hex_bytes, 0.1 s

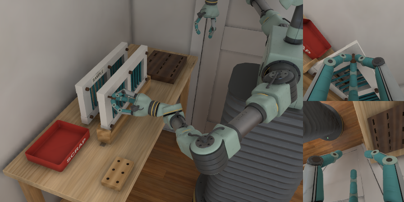R 297 579 1332, 0 100 0, -31 0 95, 62, tips 0 -39 147, 33 19 146, -34 20 147. L -130 652 853, -94 -1 35, 1 -100 0, 9, tips 0 12 145, 11 -7 145, -11 -7 145. Base. Camera 847, 1 61 79, 100 -2 0

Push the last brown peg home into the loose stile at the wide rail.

8008008008008008009008008008008008008008008008007FB7FF81E800800800EA0800800800800800800800800800800800800
